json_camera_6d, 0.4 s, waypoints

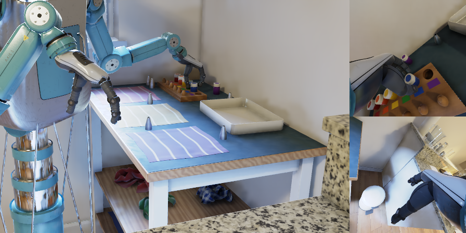R -179 -9 969, -2 95 31, 92 14 -37, 96, tips 15 -12 123, 21 106 124, 4 106 125. L 84 -139 1915, 2 95 32, -88 17 -45, 43, tips 15 -18 125, 21 -76 126, 4 -76 126. Base. Camera 508, 2 -95 -31
{"right": {"position": [-0.179, -0.009, 0.969], "rotation": [0.398, -0.273, 0.876, 0.917, 0.142, -0.373], "gripper": 0.096, "thumb": [0.015, -0.012, 0.123], "index": [0.021, 0.106, 0.124], "middle": [0.004, 0.106, 0.125]}, "left": {"position": [0.084, -0.139, 1.915], "rotation": [0.481, 0.277, -0.832, -0.877, 0.169, -0.450], "gripper": 0.043, "thumb": [0.015, -0.018, 0.125], "index": [0.021, -0.076, 0.126], "middle": [0.004, -0.076, 0.126]}, "base": [0.000, 0.000, 0.000]}

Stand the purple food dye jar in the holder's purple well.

{"right": {"position": [-0.179, -0.009, 0.969], "rotation": [0.398, -0.273, 0.876, 0.917, 0.142, -0.373], "gripper": 0.096, "thumb": [0.015, -0.012, 0.123], "index": [0.021, 0.106, 0.124], "middle": [0.004, 0.106, 0.125]}, "left": {"position": [0.084, -0.151, 1.912], "rotation": [0.481, 0.277, -0.832, -0.877, 0.170, -0.450], "gripper": 0.044, "thumb": [0.015, -0.017, 0.125], "index": [0.021, -0.076, 0.126], "middle": [0.004, -0.077, 0.126]}, "base": [0.000, 0.000, 0.000]}
